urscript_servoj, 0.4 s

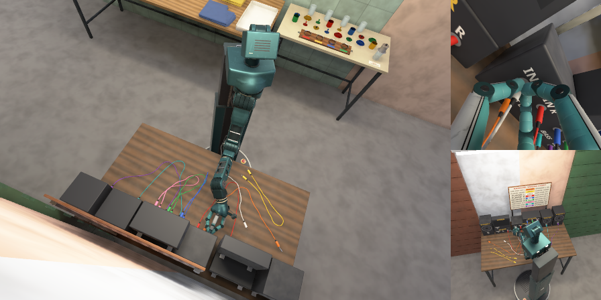R joints 20 8 98 34 -61 40, 612 -158 112, 84 -43 -34, -24 -85 47, 0, tips 0 -11 150, 0 0 146, -10 6 151. Torso joints 665. Base. Camera 806 -231 1374, -46 12 -88, 6 99 11
servoj([0.3552, 0.1437, 1.7044, 0.5860, -1.0621, 0.7020])
rq_move(255)
set_thumb([0.000, -0.011, 0.150])
set_index([0.000, 0.000, 0.146])
set_middle([-0.010, 0.006, 0.151])
set_torso([0.665])
set_base([0.000, 0.000, 0.0000])

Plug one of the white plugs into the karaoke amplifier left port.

servoj([0.3558, 0.1452, 1.6937, 0.5892, -1.0594, 0.6968])
rq_move(211)
set_thumb([0.000, -0.021, 0.153])
set_index([0.016, 0.009, 0.153])
set_middle([-0.019, 0.011, 0.153])
set_base([0.000, 0.000, -0.0001])
